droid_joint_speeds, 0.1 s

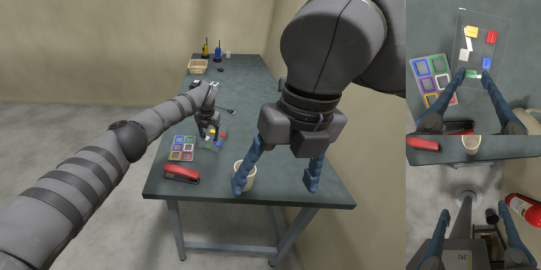R joints 103 32 -68 126 -113 134 -139, 327 -94 313, 0 0 -100, 17 -99 0, 124. L joints 80 3 -77 36 -137 93 -11, 749 63 58, 20 -6 -98, -28 -96 0, 42. Camera 105 11 598, 77 10 -63, 13 -99 0

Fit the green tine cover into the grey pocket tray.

[0.00, 0.00, 0.00, -0.01, 0.00, 0.00, 0.00, 0.00, -0.10, -0.06, 0.01, -0.15, 0.02, -0.16, -0.01, 0.67]
